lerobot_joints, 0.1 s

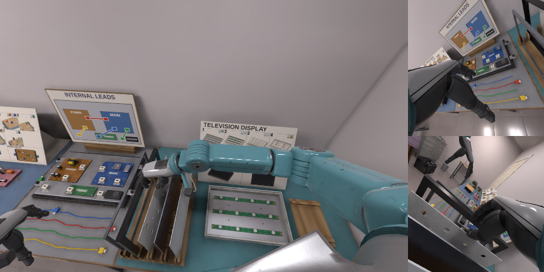R joints 47 28 -72 100 49 -37 3, 425 34 235, 13 26 -96, 43 86 29, 20, tips 15 30 124, 24 64 125, 7 65 125. L joints -10 43 4 127 32 -74 23, 375 347 246, 0 0 -100, -100 0 0, 96, tips 15 12 123, 21 -106 124, 4 -106 125. Torso joints 510. Base. Head -20 45. Camera 96 -28 750, 67 -25 -70, -35 -94 0
{"right_j1.pos": 47.0, "right_j2.pos": 28.0, "right_j3.pos": -72.0, "right_j4.pos": 100.4, "right_j5.pos": 49.1, "right_j6.pos": -37.2, "right_j7.pos": 3.3, "right_grip.pos": 20, "right_thumb_x.pos": 15.0, "right_thumb_y.pos": 29.8, "right_thumb_z.pos": 124.1, "right_index_x.pos": 23.7, "right_index_y.pos": 64.1, "right_index_z.pos": 125.2, "right_middle_x.pos": 6.5, "right_middle_y.pos": 64.7, "right_middle_z.pos": 125.0, "left_j1.pos": -9.9, "left_j2.pos": 43.3, "left_j3.pos": 4.3, "left_j4.pos": 127.2, "left_j5.pos": 32.1, "left_j6.pos": -74.3, "left_j7.pos": 22.7, "left_grip.pos": 100, "left_thumb_x.pos": 15.1, "left_thumb_y.pos": 11.9, "left_thumb_z.pos": 123.1, "left_index_x.pos": 21.2, "left_index_y.pos": -105.6, "left_index_z.pos": 124.3, "left_middle_x.pos": 4.1, "left_middle_y.pos": -106.2, "left_middle_z.pos": 125.3, "t1.pos": 510.0, "forward.pos": 0.0, "left.pos": 0.0, "turn_left.pos": 0.0, "pan.pos": -20.2, "tilt.pos": 44.8}

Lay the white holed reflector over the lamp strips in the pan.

{"right_j1.pos": 47.1, "right_j2.pos": 28.0, "right_j3.pos": -72.7, "right_j4.pos": 99.9, "right_j5.pos": 49.0, "right_j6.pos": -36.5, "right_j7.pos": 3.4, "right_grip.pos": 21, "right_thumb_x.pos": 15.0, "right_thumb_y.pos": 29.5, "right_thumb_z.pos": 124.2, "right_index_x.pos": 23.9, "right_index_y.pos": 65.0, "right_index_z.pos": 125.4, "right_middle_x.pos": 6.5, "right_middle_y.pos": 65.0, "right_middle_z.pos": 125.0, "left_j1.pos": -9.9, "left_j2.pos": 43.2, "left_j3.pos": 4.3, "left_j4.pos": 127.2, "left_j5.pos": 32.1, "left_j6.pos": -74.3, "left_j7.pos": 22.6, "left_grip.pos": 100, "left_thumb_x.pos": 15.1, "left_thumb_y.pos": 11.9, "left_thumb_z.pos": 123.1, "left_index_x.pos": 21.2, "left_index_y.pos": -105.6, "left_index_z.pos": 124.3, "left_middle_x.pos": 4.1, "left_middle_y.pos": -106.2, "left_middle_z.pos": 125.3, "t1.pos": 510.4, "forward.pos": -0.1, "left.pos": 0.0, "turn_left.pos": 0.0, "pan.pos": -20.1, "tilt.pos": 44.8}
